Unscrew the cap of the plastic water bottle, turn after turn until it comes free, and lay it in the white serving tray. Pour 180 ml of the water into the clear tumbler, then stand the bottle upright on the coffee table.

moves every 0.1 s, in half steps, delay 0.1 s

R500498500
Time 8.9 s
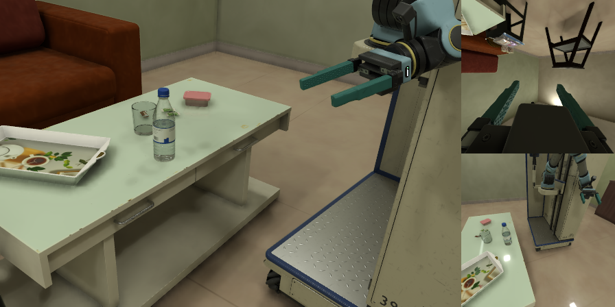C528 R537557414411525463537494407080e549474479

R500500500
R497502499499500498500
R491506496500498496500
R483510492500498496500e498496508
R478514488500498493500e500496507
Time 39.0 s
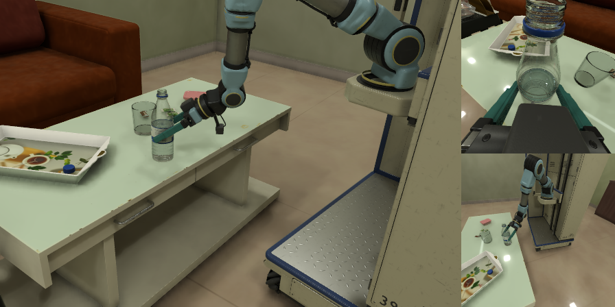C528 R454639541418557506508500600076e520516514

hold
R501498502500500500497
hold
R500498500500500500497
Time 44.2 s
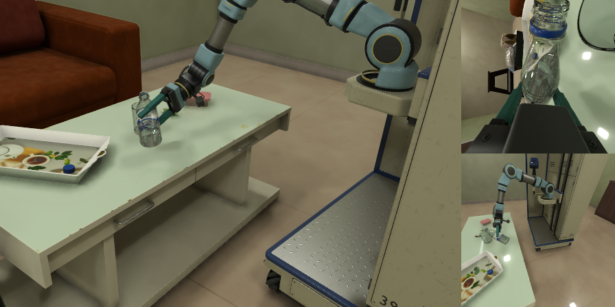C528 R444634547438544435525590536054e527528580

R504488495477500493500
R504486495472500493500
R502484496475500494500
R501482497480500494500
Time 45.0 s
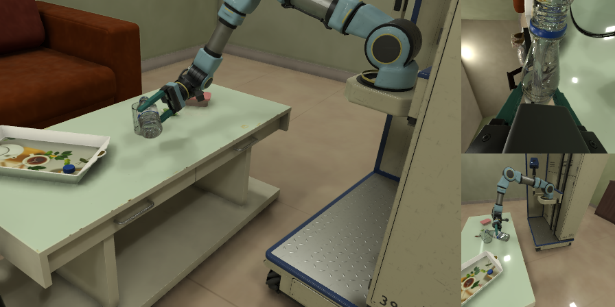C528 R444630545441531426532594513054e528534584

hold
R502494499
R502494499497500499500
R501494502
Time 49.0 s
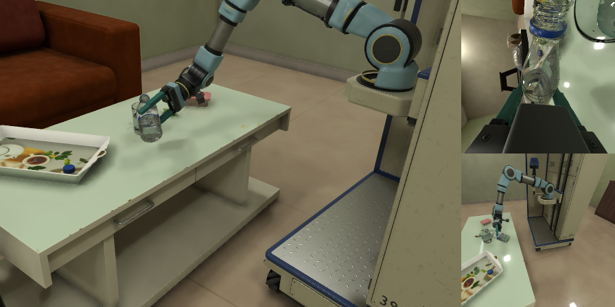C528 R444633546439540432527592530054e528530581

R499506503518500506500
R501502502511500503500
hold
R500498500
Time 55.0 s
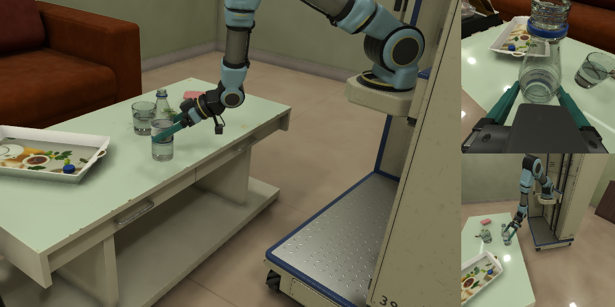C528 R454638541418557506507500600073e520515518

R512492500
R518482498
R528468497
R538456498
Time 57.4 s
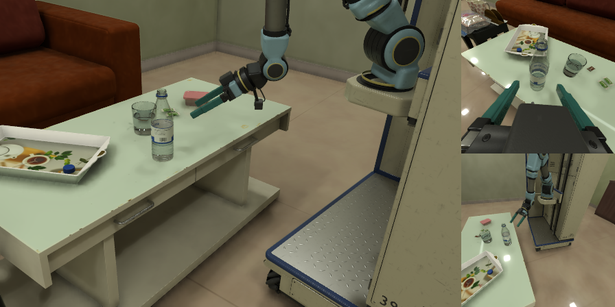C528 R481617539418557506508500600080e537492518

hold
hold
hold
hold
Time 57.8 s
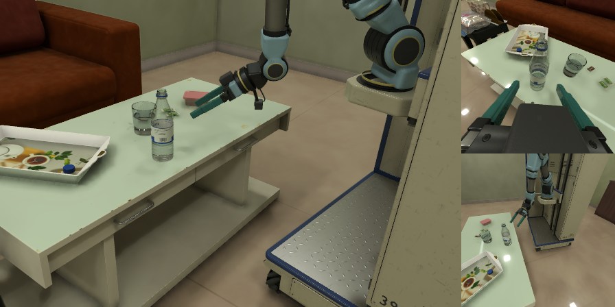C528 R481617539418557506508500600080e537492518

done
